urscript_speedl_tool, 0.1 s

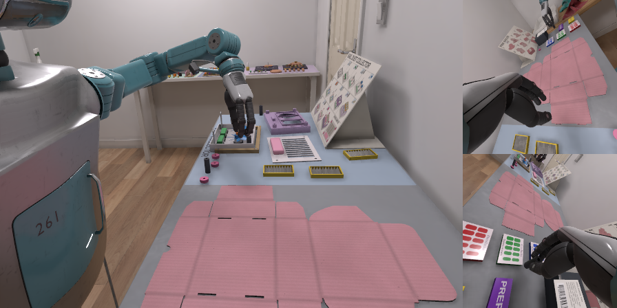R -54 318 101, 0 100 0, 58 0 81, 8, tips 16 34 124, 24 57 125, 7 57 125. L 6 252 753, 0 100 0, -41 0 91, 26, tips 15 -26 125, 23 -67 126, 6 -68 126. Base. Camera 418, -2 39 92, 100 6 0

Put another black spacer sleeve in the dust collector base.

speedl(in_tool([0.148, 0.186, -0.026, 0.00, 0.02, -0.11]), a=5) # right
rq_move(255) # right
set_thumb([0.000, 0.000, 0.000]) # right
set_index([0.000, 0.000, 0.000]) # right
set_middle([0.000, 0.000, 0.000]) # right
speedl(in_tool([0.000, 0.000, 0.000, 0.00, 0.00, 0.00]), a=5) # left
rq_move(185) # left
set_thumb([0.000, 0.000, 0.000]) # left
set_index([0.000, 0.000, 0.000]) # left
set_middle([0.000, 0.000, 0.000]) # left
set_base([0.000, 0.000, 0.00])
